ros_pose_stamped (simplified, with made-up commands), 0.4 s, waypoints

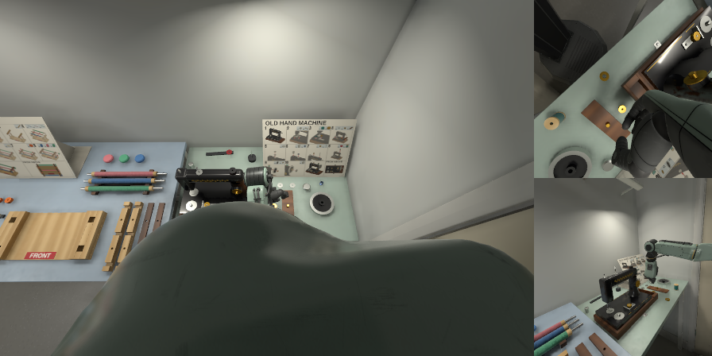R 397 -213 123, -9 -78 -62, 25 59 -77, 6, tips 22 38 129, 24 75 131, 8 52 89, -13 48 79. Base. Camera 90 -23 982, 43 -17 -88, -36 -93 0
pose: {position: {x: 0.3966, y: -0.2129, z: 0.1231}, orientation: {x: 0.133, y: 0.890, z: -0.435, w: 0.014}}
gripper: {position: 0.0065}
thumb: {thumb_x: 0.0224, thumb_y: 0.0378, thumb_z: 0.1289}
index: {index_x: 0.0239, index_y: 0.0747, index_z: 0.1309}
middle: {middle_x: 0.0077, middle_y: 0.0521, middle_z: 0.0894}
ring: {ring_x: -0.0133, ring_y: 0.0483, ring_z: 0.0794}
base: {forward: 0.0000, left: 0.0000, turn_left: 0.000}

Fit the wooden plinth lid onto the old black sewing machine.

pose: {position: {x: 0.3892, y: -0.2351, z: 0.1008}, orientation: {x: 0.341, y: 0.897, z: -0.281, w: 0.025}}
thumb: {thumb_x: 0.0223, thumb_y: 0.0380, thumb_z: 0.1289}
index: {index_x: 0.0235, index_y: 0.0744, index_z: 0.1307}
middle: {middle_x: 0.0074, middle_y: 0.0521, middle_z: 0.0890}
ring: {ring_x: -0.0133, ring_y: 0.0483, ring_z: 0.0795}
base: {forward: 0.0001, left: 0.0000, turn_left: 0.000}
